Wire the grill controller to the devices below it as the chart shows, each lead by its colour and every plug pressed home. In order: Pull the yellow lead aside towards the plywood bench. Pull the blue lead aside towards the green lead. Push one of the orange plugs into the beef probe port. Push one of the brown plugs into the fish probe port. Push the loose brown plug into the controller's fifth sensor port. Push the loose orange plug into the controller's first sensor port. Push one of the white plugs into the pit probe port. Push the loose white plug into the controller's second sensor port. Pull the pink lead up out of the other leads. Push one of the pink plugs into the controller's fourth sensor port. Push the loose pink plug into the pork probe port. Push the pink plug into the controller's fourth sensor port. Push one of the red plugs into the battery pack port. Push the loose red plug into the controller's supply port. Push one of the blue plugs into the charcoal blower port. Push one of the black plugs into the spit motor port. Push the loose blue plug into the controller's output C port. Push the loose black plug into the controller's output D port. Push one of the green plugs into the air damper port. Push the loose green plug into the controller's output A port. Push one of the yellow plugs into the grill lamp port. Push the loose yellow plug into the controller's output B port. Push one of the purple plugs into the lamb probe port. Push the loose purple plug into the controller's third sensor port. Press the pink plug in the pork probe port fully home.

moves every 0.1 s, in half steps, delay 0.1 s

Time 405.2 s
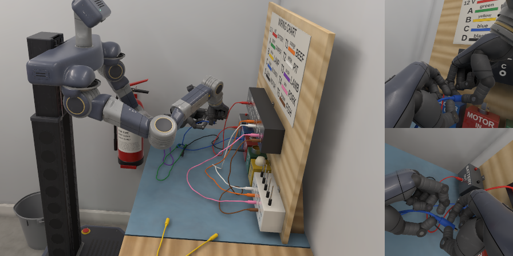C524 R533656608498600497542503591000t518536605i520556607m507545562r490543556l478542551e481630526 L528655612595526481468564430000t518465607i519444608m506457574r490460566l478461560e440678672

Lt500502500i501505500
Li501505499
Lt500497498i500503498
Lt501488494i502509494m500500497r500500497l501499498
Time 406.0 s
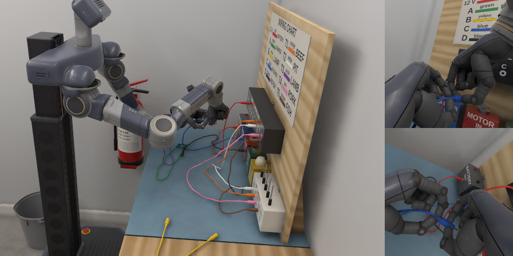C524 R533656608498600497542503591000t518536606i519556607m507545562r490543556l478542551e481630526 L528655612595526481468564430000t518464606i519448608m507456571r490460562l479460556e440678672

Rt500499500i500501500 Li504517487m500500497r500500497l500500498
Rt500498500i501502500 Lt503481488m500500497r500500497l500500498
Rt500497501i500503500
Rt500496501i500504500 Lm500500497r500499497l500499498
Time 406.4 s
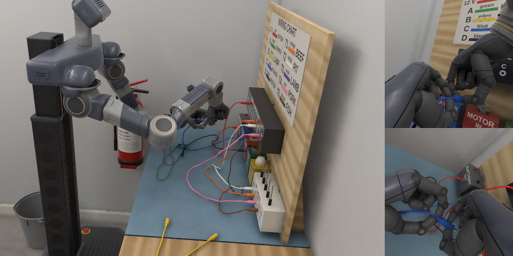C524 R533656608498600497542503591003t518534606i519558608m507545562r490543556l478542551e481630526 L528655612595526481468564430000t517464606i519448608m507456568r490460559l479460554e440678672

Rt500495500i499506500m500499505r500498504l501498503
Rt500498499m500499506r500499503l500499503 Lm500500497l500499498
Rm500500506r500498506l500498505
Rm499500506r500499504l500499503 Lm500499498r499499499l500499499
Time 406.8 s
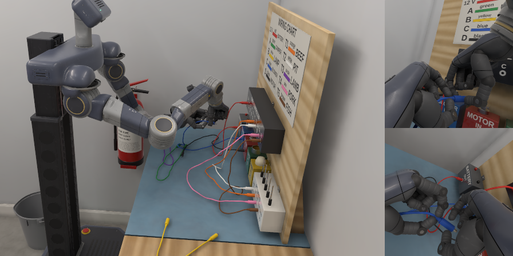C524 R533656608498600497542503591010t518529606i518564608m507544567r490541559l478541554e481630526 L528655612595526481468564430000t517464606i519448608m507456565r490459557l478459552e440678672

R498496500m499500506
R498480498r500500502l500500502
R498460496m500500502r500500502 L498498498t503480488m500500499r500498499
R497442490r500500502 L501490492500498500500
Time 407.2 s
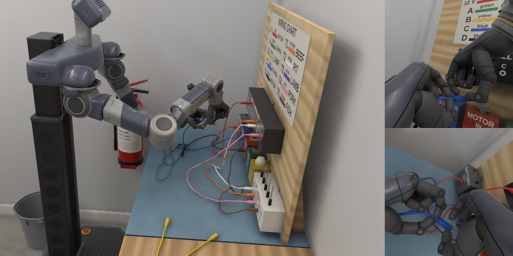C524 R533652607498600497542503591009t518530606i518565608m506544574r490540563l478540558e482628526 L528655612595526481468564430000t517464606i519448608m507455563r490458556l478458551e440678672

R496430482r500500502l501500502 L503480484500494500500
R499420472r500500502 L510468475502490500500
R500416462e501452484 L517458465502484500500
R498416456e500450482 L528450456502478498500
